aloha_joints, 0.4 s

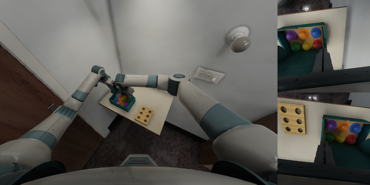R joints 70 0 -93 77 57 -87 111, 630 85 171, 23 -12 -97, 51 86 1, 2. L joints 42 26 -34 82 43 -92 1, 722 253 171, 23 -13 -97, 44 90 -1, 2. Torso joints 886. Base. Head 0 50. Camera 134 2 826, 64 0 -77, 0 -100 0
[0.740, 0.459, -0.586, 1.438, 0.747, -1.600, 0.012, 0.01, 1.229, -0.001, -1.627, 1.351, 0.994, -1.524, 1.939, 0.01, 0.886, 0.000, 0.000, 0.000, 0.000, 0.874]

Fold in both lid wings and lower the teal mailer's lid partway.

[0.444, 0.568, -0.461, 1.653, 0.733, -1.200, -0.040, 0.00, 1.186, -0.121, -1.842, 1.392, 0.713, -1.632, 2.186, 0.00, 0.886, 0.000, 0.000, 0.000, 0.000, 0.874]
